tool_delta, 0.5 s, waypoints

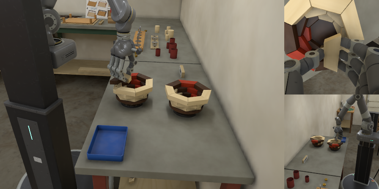R -71 455 990, 1 100 0, -68 0 -73, 28, tips 0 -27 175, 30 24 178, 0 24 178, -30 24 178. Base. Camera 610, 1 49 87, 100 -3 0

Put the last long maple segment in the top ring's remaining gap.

R487550499500500547485t500526489i500486495m500486495r500486495 B500500500
